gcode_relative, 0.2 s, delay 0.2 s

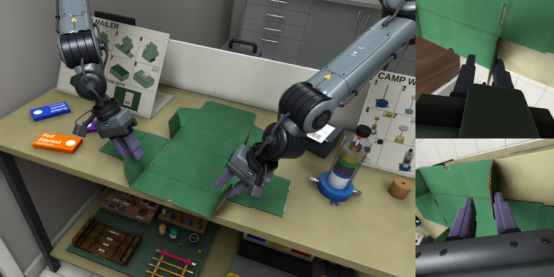R 496 -241 75, 8 48 -88, -13 -87 -48, 30. L 536 20 75, -7 -48 -88, 14 87 -48, 30. Base. Camera 1032 44 599, -78 -13 -61, -23 97 8

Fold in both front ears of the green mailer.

T1 G91 G1 X4.2 Y28.0 Z-17.6 A-2.0 B0.4 C0.0 S29.9
T2 G91 G1 X-3.8 Y-27.7 Z-17.9 A2.2 B-0.3 C0.0 S29.9
